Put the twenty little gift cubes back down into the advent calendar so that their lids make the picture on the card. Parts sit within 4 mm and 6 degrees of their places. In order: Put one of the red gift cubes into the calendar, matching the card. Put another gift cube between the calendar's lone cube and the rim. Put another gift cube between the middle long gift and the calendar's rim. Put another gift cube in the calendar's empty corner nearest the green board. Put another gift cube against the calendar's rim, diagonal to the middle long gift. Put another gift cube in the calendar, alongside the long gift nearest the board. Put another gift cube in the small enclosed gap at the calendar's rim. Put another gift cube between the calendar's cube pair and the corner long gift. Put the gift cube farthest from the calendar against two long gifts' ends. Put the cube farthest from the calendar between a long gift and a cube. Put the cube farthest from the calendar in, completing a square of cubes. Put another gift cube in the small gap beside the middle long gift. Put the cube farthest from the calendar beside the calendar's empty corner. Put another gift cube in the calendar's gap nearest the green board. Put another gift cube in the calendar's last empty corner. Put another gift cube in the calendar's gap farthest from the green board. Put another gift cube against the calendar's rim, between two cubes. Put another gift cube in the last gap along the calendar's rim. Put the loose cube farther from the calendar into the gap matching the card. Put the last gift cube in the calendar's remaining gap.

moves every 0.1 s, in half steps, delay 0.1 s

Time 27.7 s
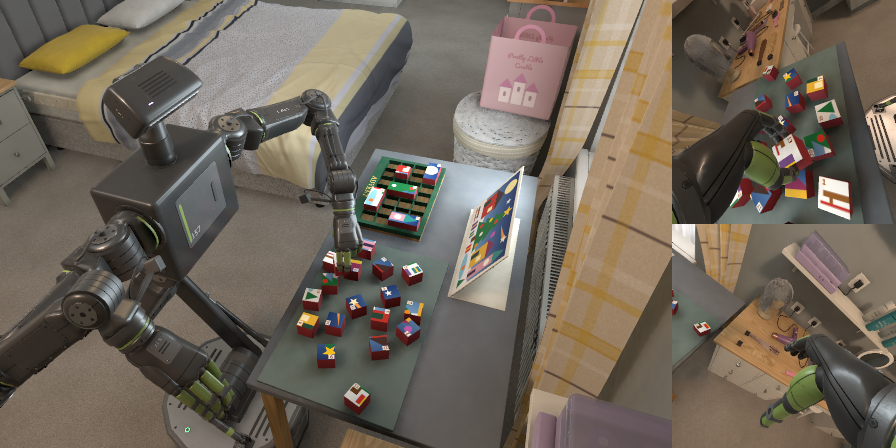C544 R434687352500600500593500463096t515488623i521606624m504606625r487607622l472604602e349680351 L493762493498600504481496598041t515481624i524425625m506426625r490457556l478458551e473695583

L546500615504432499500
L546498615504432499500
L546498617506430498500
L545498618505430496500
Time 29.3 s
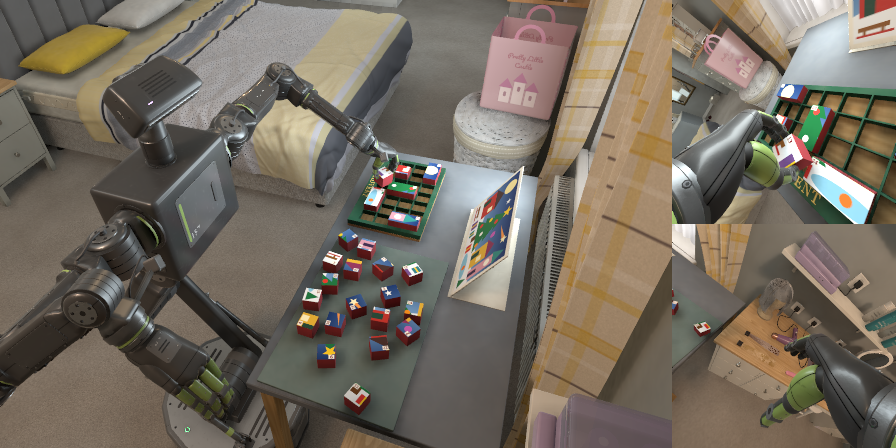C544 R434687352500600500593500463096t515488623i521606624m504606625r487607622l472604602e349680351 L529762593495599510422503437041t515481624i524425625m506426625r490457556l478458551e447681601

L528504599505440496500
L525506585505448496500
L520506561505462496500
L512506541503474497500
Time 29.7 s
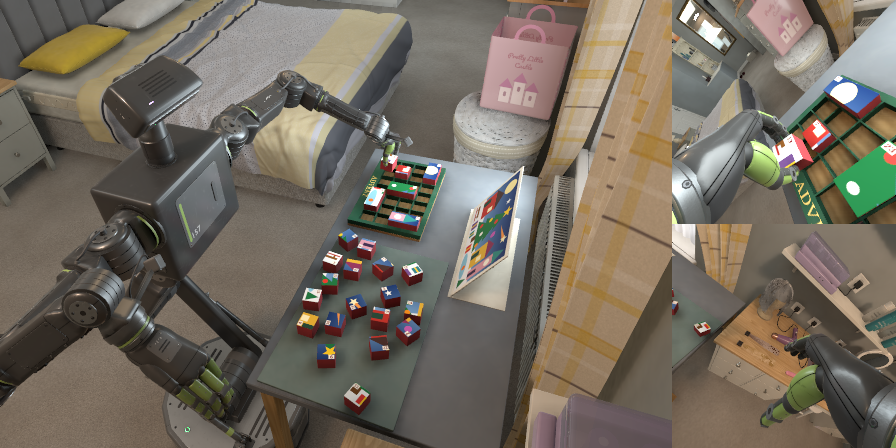C544 R434687352500600500593500463096t515488623i521606624m504606625r487607622l472604602e349680351 L535763614495599511455508411041t515481624i524425625m506426625r490457556l478458551e455686597

L505502517
hold
L499498498502500499500
hold
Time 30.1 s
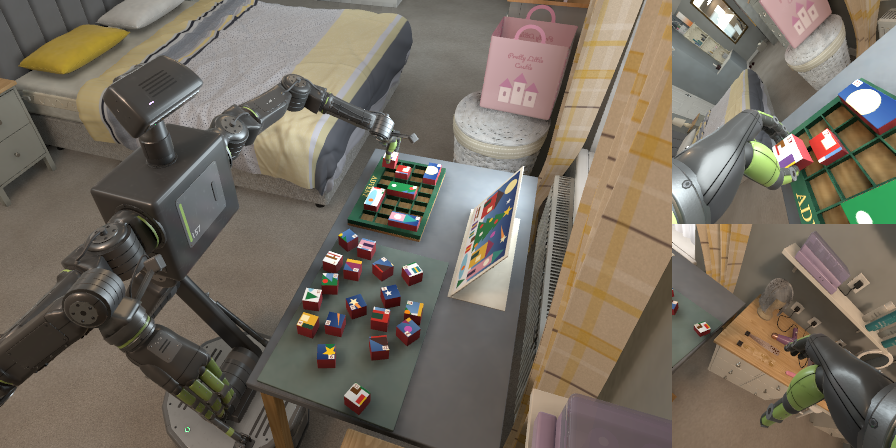C544 R434687352500600500593500463096t515488623i521606624m504606625r487607622l472604602e349680351 L536764617495599512463509408041t515481624i524425625m506426625r490457556l478458551e458688595

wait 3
L499498498
hold
L499496496
L499496498
hold
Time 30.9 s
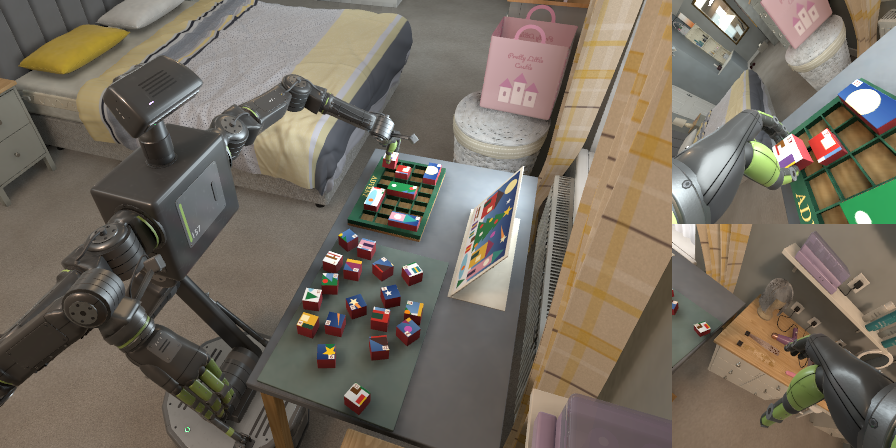C544 R434687352500600500593500463096t515488623i521606624m504606625r487607622l472604602e349680351 L536764617495599512463510408041t515481624i524425625m506426625r490457556l478458551e458689595

hold
L498512501499502503500
L499524503
L499528503499502503500
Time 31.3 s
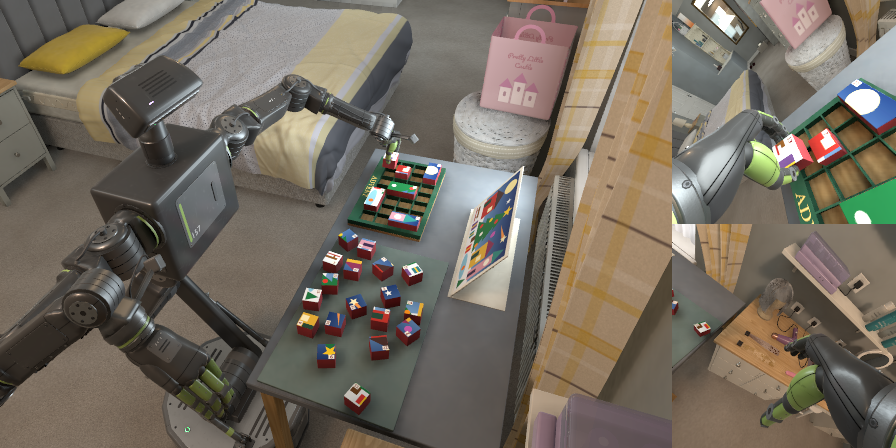C544 R434687352500600500593500463096t515488623i521606624m504606625r487607622l472604602e349680351 L536765617494599512462509408041t515481624i524425625m506426625r490457556l478458551e459689595

L497526499
L499520496
L500512496
L502508493
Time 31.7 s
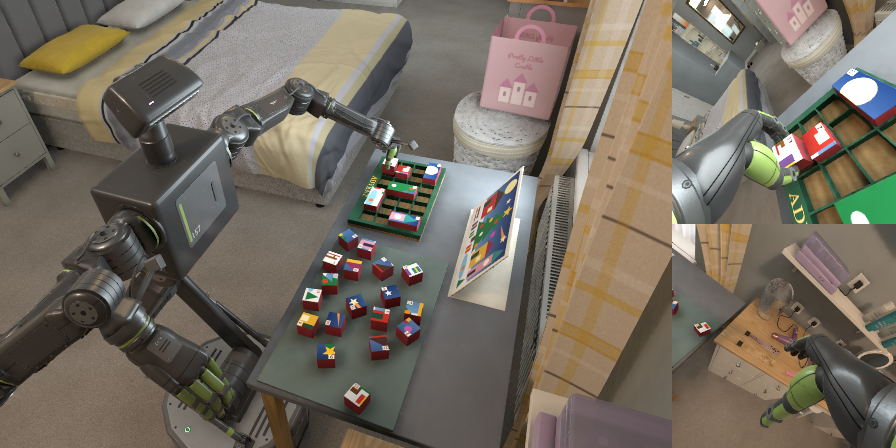C544 R434687352500600500593500463096t515488623i521606624m504606625r487607622l472604602e349680351 L536771617493599511461508408041t515481624i524425625m506426625r490457556l478458551e460691594

L502508493
L500508500494500496500
L497504508487500494500
L493502509484500493500
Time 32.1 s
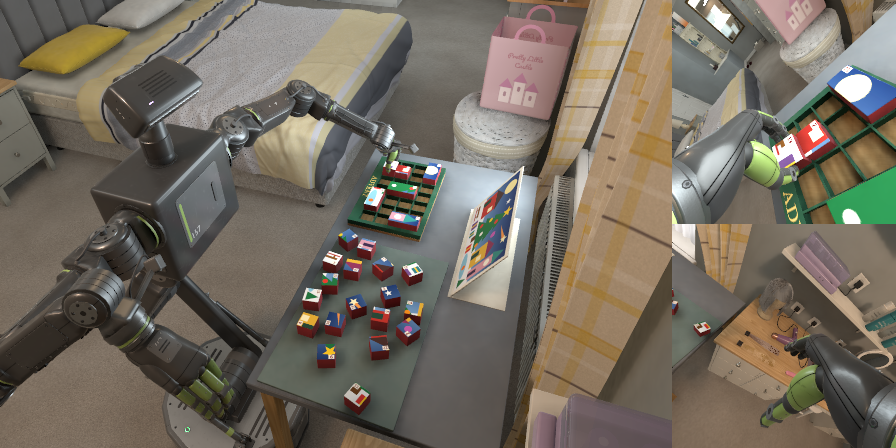C544 R434687352500600500593500463096t515488623i521606624m504606625r487607622l472604602e349680351 L536774616494599510461507408041t515481624i524425625m506426625r490457556l478458551e461692593

L494502507486500493500
L496500506491500495500
hold
hold
